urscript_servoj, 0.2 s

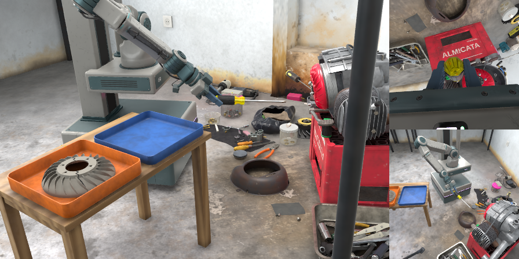R joints 93 62 55 136 17 -9 99, 440 -171 406, 64 27 -72, -14 96 24, 31. Torso joints 100. Base. Camera 746 -1589 952, -25 87 -42, 97 25 -6
servoj([1.6318, 1.0832, 0.9603, 2.3811, 0.2882, -0.1568, 1.7282])
rq_move(183)
set_torso([0.100])
set_base([0.000, 0.000, 0.0000])

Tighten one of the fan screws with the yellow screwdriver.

servoj([1.5913, 1.3415, 0.9344, 2.4383, 0.1113, -0.4447, 1.6865])
rq_move(195)
set_base([0.000, 0.000, -0.0001])
